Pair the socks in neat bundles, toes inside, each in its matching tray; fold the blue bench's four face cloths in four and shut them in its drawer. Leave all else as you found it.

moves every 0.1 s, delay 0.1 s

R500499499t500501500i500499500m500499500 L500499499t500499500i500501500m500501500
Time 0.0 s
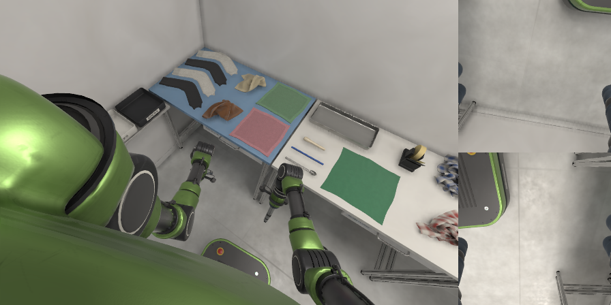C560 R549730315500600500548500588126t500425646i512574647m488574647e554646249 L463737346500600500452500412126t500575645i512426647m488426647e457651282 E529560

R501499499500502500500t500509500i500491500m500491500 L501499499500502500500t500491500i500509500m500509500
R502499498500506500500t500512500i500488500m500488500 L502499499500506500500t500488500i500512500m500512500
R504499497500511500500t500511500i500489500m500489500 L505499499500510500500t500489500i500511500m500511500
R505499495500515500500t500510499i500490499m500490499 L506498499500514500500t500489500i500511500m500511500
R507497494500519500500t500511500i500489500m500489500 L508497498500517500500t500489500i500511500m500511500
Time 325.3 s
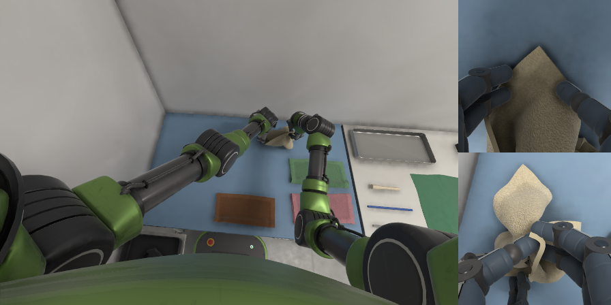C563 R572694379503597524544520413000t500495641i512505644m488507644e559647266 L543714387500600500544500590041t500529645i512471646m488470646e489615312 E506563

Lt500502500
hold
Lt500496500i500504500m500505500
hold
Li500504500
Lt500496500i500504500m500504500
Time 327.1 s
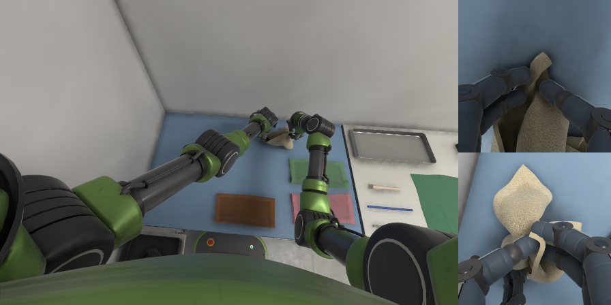C563 R572694379503597524544520413000t500495641i512505644m488507644e559647266 L543714387500600501544499590008t500512645i512489647m488486646e489615311 E506563

Lt500496500i500505500m500504501
Lt500496500i500506499m500504500
Lt500495500i500506499m500505500
Lt500499500i500506499m500505500
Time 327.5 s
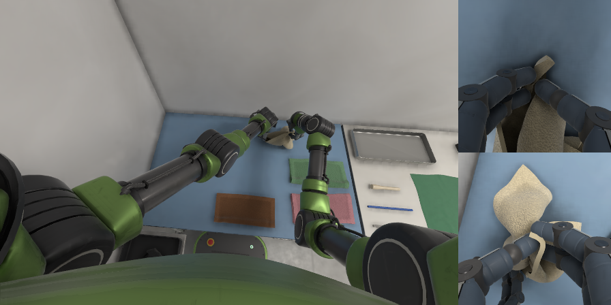C563 R572694379503597524544520413000t500495641i512505644m488507644e559647266 L543714387500600501544499590000t500509646i512493647m488490646e489615311 E506563

Lt500501500i500507499m500505500
Lm500506500
Lm500506500
Lt500499500m500506500
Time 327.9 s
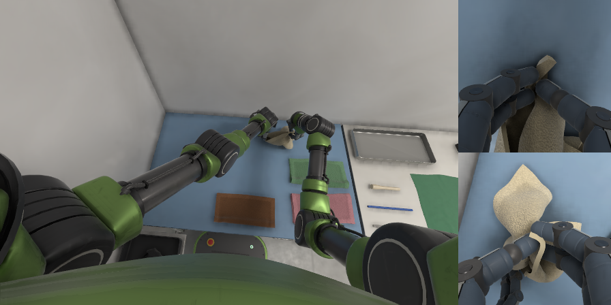C563 R572694379503597524544520413000t500495641i512505644m488507644e559647266 L543714387500600500544499590000t500510646i512496648m488494647e489615311 E506563

Lt500492497i500508496m500505497
Lt500480490i500517491m500514492
Lt500470482i500525485m500522487
Lt500469480i500527484m500524486
hold
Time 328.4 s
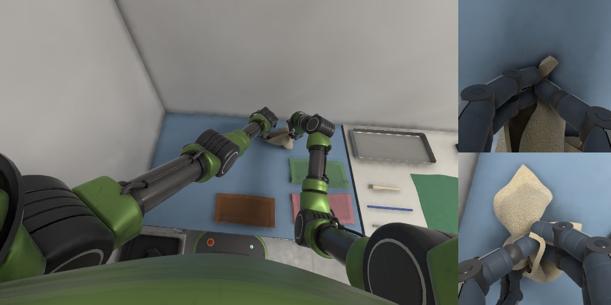C563 R572694379503597524544520413000t500495641i512505644m488507644e559647266 L543714387500600500544499590000t500508645i512497647m488496646e489615311 E506563

hold
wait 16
L496497497501500500500
R499498499 L496492497502499500500
R499497498501501500500 L495484496504498500500
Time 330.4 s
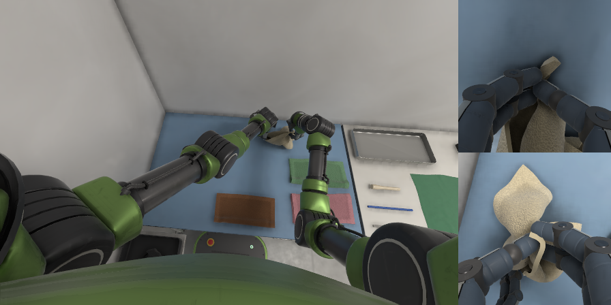C563 R572694379503597524544520413000t500495641i512505644m488507644e559647266 L542714387500600501543499590000t500507644i512498647m488496646e488616311 E506563

R499495498 L494477496505496499500t500472482
R499495497 L491474494507493499500t500480487i500519488m500518489
R499495497501501501500 L487474494508490498500
R498496497501502501500 L483475494509489498500
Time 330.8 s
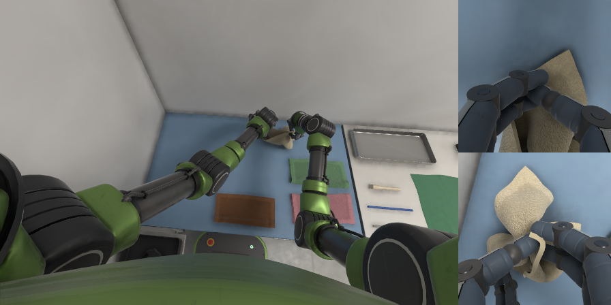C563 R572693378503597525543521412000t500495641i512505644m488507644e559648265 L541707386501600507539493592000t500500641i512504644m488501644e482627302 E506563

R498496498 L480477494508488498500i500516488
R498497498501501500500 L482482494507490498500
R499497499 L485487495505492498500
L490493497t500484490i500512492m500514492
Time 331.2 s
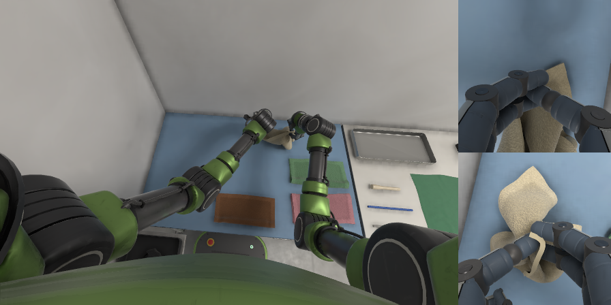C563 R571692378502597525542522412000t500495641i512505644m488507644e559648264 L535700384502599516527484595000t500500641i512504643m488501644e476636293 E506563

Lt500490494i500507495m500509495
Lt500496498i500502498m500504498
L499499499t500502501i500498501m500499501
Lt500507503i500495502m500496502
hold
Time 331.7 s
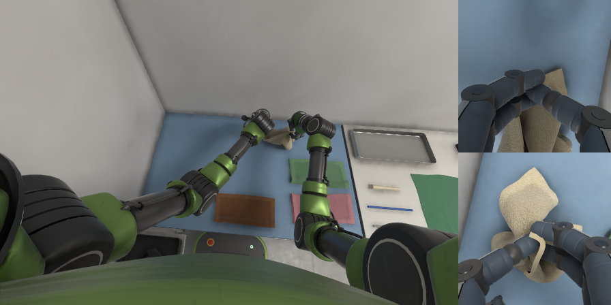C563 R571692378502597526542522412000t500495641i512505644m488507644e559648264 L533699384502598517524483596000t500502641i512500645m488498646e474637290 E506563

Lt500506502
R499498498e500503501 L499498499t500506502i500496502e501502501
Re500507501 Lm500498501e501507501
Re500513502 Lt500506502i500495502e500513500
Re501517503 Lt500506502m500497501e500518500
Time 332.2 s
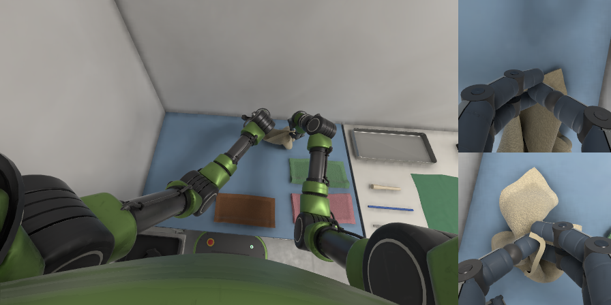C563 R571691378502597526542522412000t500495641i512505644m488507644e559647264 L533698384502598517524483596000t500503641i512500645m488498646e474637290 E506563

R499498500e501521504 Le500521500
Re501523505 Lt500506502e501524501
Re501524506 Lt500506502i500494502e501525501
Re501525506 Lt500506502e502525502
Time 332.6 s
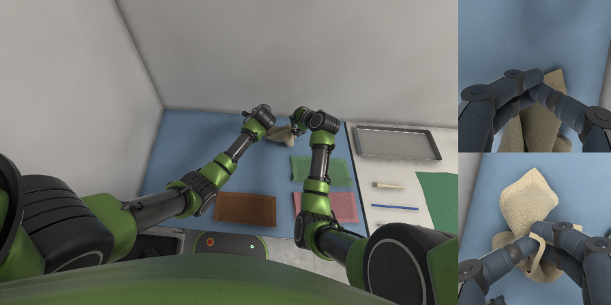C563 R571683378502597526542522412000t500495641i512505644m488507644e559647264 L533691384502598517524483595000t500504641i512499645m488496646e474637290 E506563

Re501523506 Li500496501e502524502
R500499499e501521506 Lt500491495i500508496m500509496e502521503
Re501518506 Lt500479488i500518490m500518490e502518503
R499500499e501514505 L499500499t500474483i500522486m500522486e502514502
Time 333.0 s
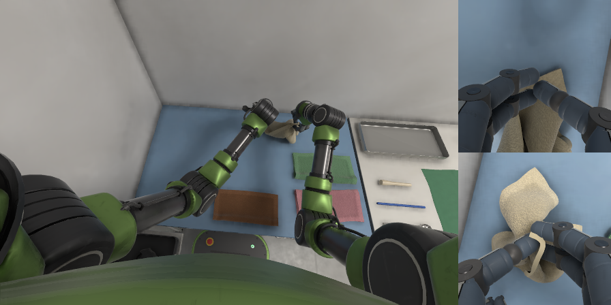C563 R571675378502597526542522412000t500495641i512505644m488507644e559646266 L533683384502598517524483595000t500505641i512497646m488498645e474637290 E506563

Re501510504 Lt500483490i500515491m500515491e502510502
Lt500492496i500508496m500508496
R499499499 Lt500498500i500503499m500503499
Lt500504502i500498501m500498501
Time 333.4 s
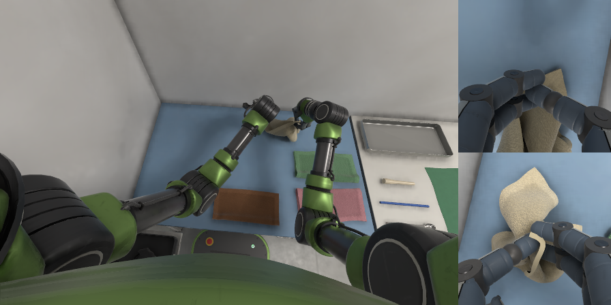C563 R571672378502597526542522412000t500495641i512505644m488507644e559647267 L533679384502598517524483595000t500501639i512500644m488500644e474637290 E506563

Lt500508504i500495503m500495503
Lm500496502
Lt500507503
hold
L500500500500498500500t500504501i500497500m500497500
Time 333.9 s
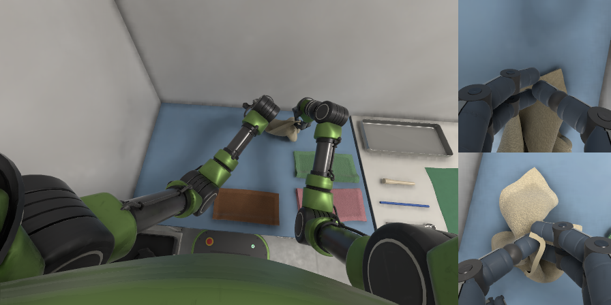C563 R571672378502597526542522412000t500495641i512505644m488507644e559647267 L533679384502598517524483595000t500507643i512496647m488496647e474637290 E506563

L502501501499495500500t500510502i500488501m500488501
L504502502497491500500t500517502i500480501m500480501
L505504502496486500500t500517501i500480500m500480500
L507505503495483499500
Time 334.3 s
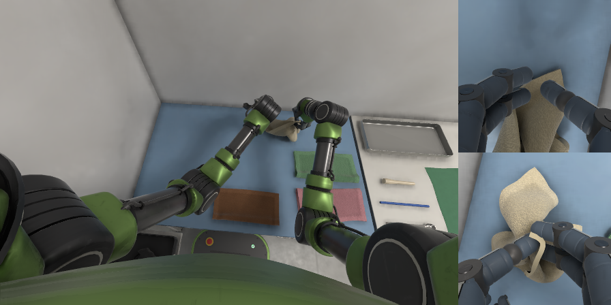C563 R571672378502597526542522412000t500495641i512505644m488507644e559647267 L534680385502599516520484597014t500517645i512486648m488486647e475636291 E506563

L508505503494482499500t500505500i500494499m500494499
L508505504494481499500m500498500
L508505504494481499500
L507505503494481499500t500499500
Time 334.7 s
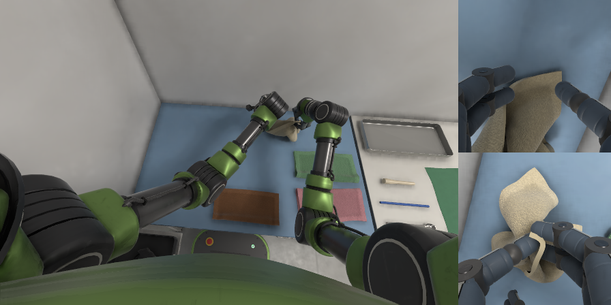C563 R571672378502597526542522412000t500495641i512505644m488507644e559647267 L537682386500600510500490600038t500528645i512474647m488474647e481631296 E506563

L507505503494481499500t500499501m500501500
L506504503495483499500
L505503502496487500500
L502501501497492500500
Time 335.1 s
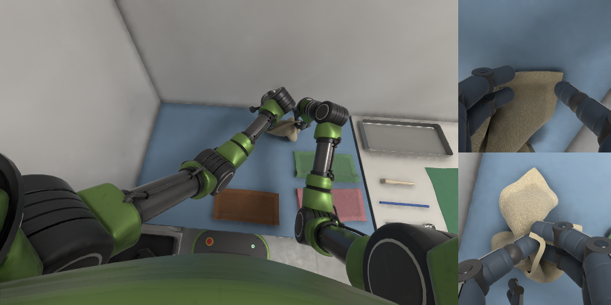C563 R571672378502597526542522412000t500495641i512505644m488507644e559647267 L539684387500600503479497598037t500528646i512473647m488474647e486624302 E506563

L501500500
hold
hold
hold
